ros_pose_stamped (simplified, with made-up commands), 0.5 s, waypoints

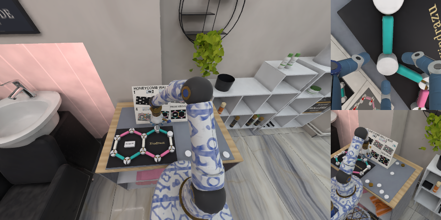R 490 169 63, 1 0 -100, -50 86 -1, 60, tips 0 -38 147, 33 19 147, -33 19 147. Base. Head -4 47. Camera 19 146 748, 68 -5 -73, -7 -100 0
pose: {position: {x: 0.4900, y: 0.1686, z: 0.0627}, orientation: {x: -0.260, y: 0.966, z: -0.004, w: 0.004}}
gripper: {position: 0.0601}
thumb: {thumb_x: 0.0000, thumb_y: -0.0380, thumb_z: 0.1465}
index: {index_x: 0.0327, index_y: 0.0193, index_z: 0.1468}
middle: {middle_x: -0.0331, middle_y: 0.0190, middle_z: 0.1468}
base: {forward: 0.0000, left: 0.0000, turn_left: 0.000}
head: {pan: -0.071, tilt: 0.823}

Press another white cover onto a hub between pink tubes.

pose: {position: {x: 0.4929, y: 0.0538, z: 0.0888}, orientation: {x: -0.259, y: 0.963, z: 0.055, w: 0.060}}
gripper: {position: 0.0625}
thumb: {thumb_x: 0.0000, thumb_y: -0.0392, thumb_z: 0.1467}
index: {index_x: 0.0340, index_y: 0.0199, index_z: 0.1471}
middle: {middle_x: -0.0340, middle_y: 0.0196, middle_z: 0.1471}
base: {forward: 0.0000, left: 0.0001, turn_left: 0.000}
head: {pan: -0.073, tilt: 0.823}
